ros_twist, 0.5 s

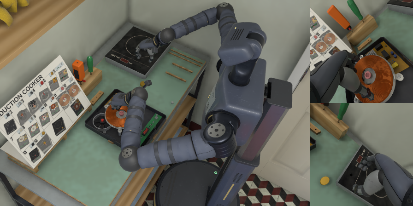R 493 -362 964, 0 0 -100, 98 -18 0, 49, tips 15 14 124, 24 79 125, 6 79 125, -10 41 65, -22 40 59. L 511 -27 929, 0 0 -100, -95 31 0, 71, tips 15 12 123, 15 -106 124, 6 -43 75, -10 -41 66, -22 -39 59. Base. Camera 209 910 2253, 9 -61 -79, -96 -25 8

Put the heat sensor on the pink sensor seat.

right_twist: {linear: {x: 0.000, y: 0.000, z: 0.000}, angular: {x: 0.00, y: 0.00, z: 0.00}}
right_gripper: {position: 0.049}
right_thumb: {thumb_x: 0.000, thumb_y: 0.000, thumb_z: 0.000}
right_index: {index_x: 0.000, index_y: 0.000, index_z: 0.000}
right_middle: {middle_x: 0.000, middle_y: 0.000, middle_z: 0.000}
right_ring: {ring_x: 0.000, ring_y: 0.000, ring_z: 0.000}
right_little: {little_x: 0.000, little_y: 0.000, little_z: 0.000}
left_twist: {linear: {x: -0.067, y: -0.056, z: 0.000}, angular: {x: 0.00, y: 0.00, z: -0.17}}
left_gripper: {position: 0.042}
left_thumb: {thumb_x: 0.001, thumb_y: -0.036, thumb_z: -0.008}
left_index: {index_x: 0.000, index_y: 0.052, index_z: -0.026}
left_middle: {middle_x: 0.000, middle_y: 0.000, middle_z: 0.000}
left_ring: {ring_x: 0.000, ring_y: 0.000, ring_z: 0.000}
left_little: {little_x: 0.000, little_y: 0.000, little_z: 0.000}
cmd_vel: {linear: {x: 0.000, y: 0.000}, angular: {z: 0.000}}
